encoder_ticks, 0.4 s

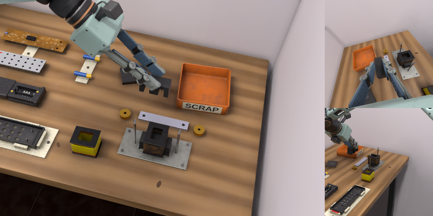R joints -9 46 7 79 -57 73 -59, 636 -70 109, 12 -74 -66, -98 -17 1, 26. Torso joints 266. Camera 117 -292 727, 57 21 -79, 41 -91 6
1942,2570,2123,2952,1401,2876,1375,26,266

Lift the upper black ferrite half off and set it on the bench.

1941,2638,2126,2946,1368,2841,1434,9,266
